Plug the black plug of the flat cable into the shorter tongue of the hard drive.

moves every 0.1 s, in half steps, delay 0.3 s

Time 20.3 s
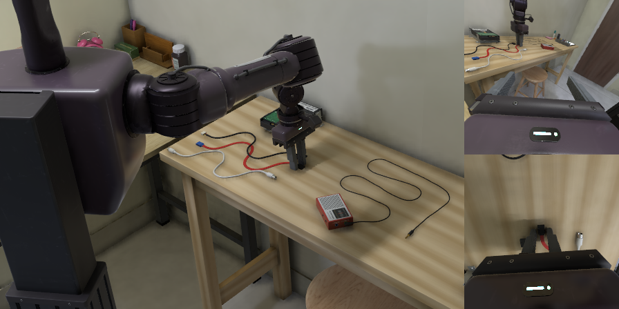C533 R514786664506600494428500430021e514681604 L401764645597517482485485402110e285708611

hold
hold
hold
hold
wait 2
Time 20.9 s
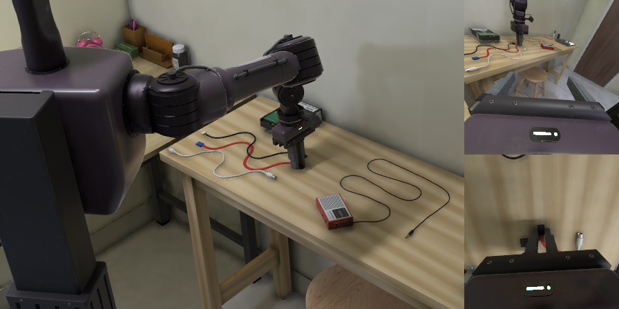C533 R514786664506600494428500430013e514681604 L402764645597517482485485402110e286708611

R494486502500492500500
R491472506500484500500
R487466514500474500500e491480513
R482472517500466500500e487480520
R478476520500464500500e483480521
R476480521500462500500e482486519
R475482523500462500500
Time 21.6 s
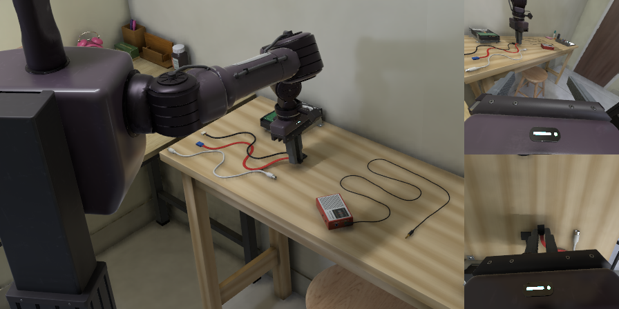C533 R512781666507600494437500422013e513678604 L402764645597517482485485402110e286708611

R477486523500462500500
R478488525500462500500
R478490525502464499500
R478492525502464499500
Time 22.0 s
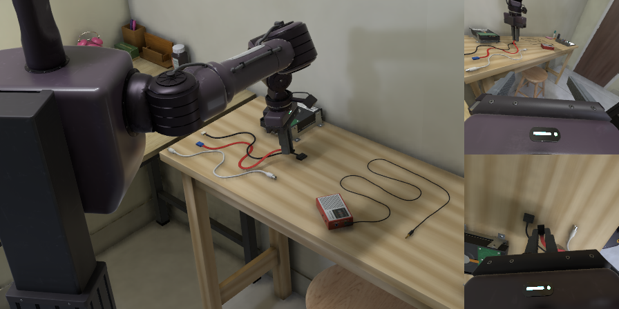C533 R507777671508600496462500408013e510674608 L401764645597517482485485402110e286708611

R476492527500462500500
R478494526500462500500
R478496526500462500500
R480496526500462500500
